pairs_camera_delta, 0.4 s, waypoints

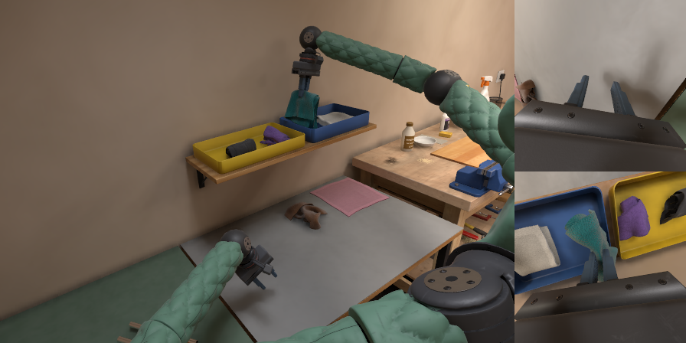R 183 -311 1348, -11 94 32, -81 10 -58, 10. L 33 344 1073, 46 66 60, -71 67 -20, 42. Camera 856, -6 -90 -43

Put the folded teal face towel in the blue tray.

R: position x=-15 y=+26 z=+0 rotation rx=-1.2 ry=-0.7 rz=+1.8 grip=-2 | L: rotation rx=+0.0 ry=+0.1 rz=+0.0 grip=+1
